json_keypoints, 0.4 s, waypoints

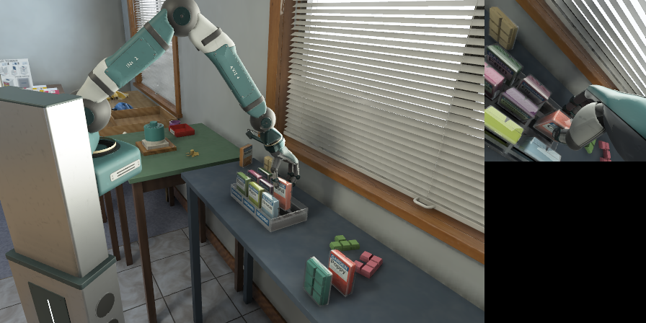R 399 -434 129, -20 4 -98, 73 -66 -18, 19, tips 16 30 123, 21 63 124, 5 66 124. Base. Camera -582 -727 643, 84 37 -39, 41 -91 2
{"arm": {"points": [423.0, -438.7, 246.3, 384.7, -420.8, 132.3, 413.4, -446.9, 125.4], "thumb": [15.7, 30.1, 123.1], "index": [21.4, 63.4, 124.5], "middle": [4.8, 65.8, 124.5]}, "base": [0.0, 0.0, 0.000]}

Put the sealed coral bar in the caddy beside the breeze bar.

{"arm": {"points": [419.1, -437.6, 230.4, 389.6, -425.2, 114.1, 407.2, -442.0, 110.4], "thumb": [17.0, 51.8, 114.8], "index": [20.4, 46.5, 118.3], "middle": [4.9, 57.0, 121.3]}}
